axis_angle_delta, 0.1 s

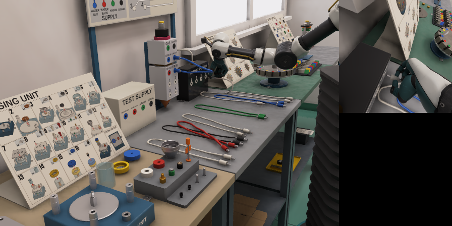R 536 -562 72, 42 8 -90, -51 -80 -31, 1, tips 17 35 106, 19 58 108, 7 45 63, -10 42 56, -22 42 51. Base. Camera 659 1238 548, 5 -94 -34, -100 -4 -4

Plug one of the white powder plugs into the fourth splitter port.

position: 0.6 -0.3 0.1; rotation: -0.91 -0.13 -0.40 0.2; gripper: 0.0; thumb: 0.3 2.1 -1.4; index: 0.4 -2.1 -1.5; middle: 0.0 0.0 0.0; ring: 0.0 0.0 0.0; little: 0.0 0.0 0.0
base: 0.0 0.0 0.0
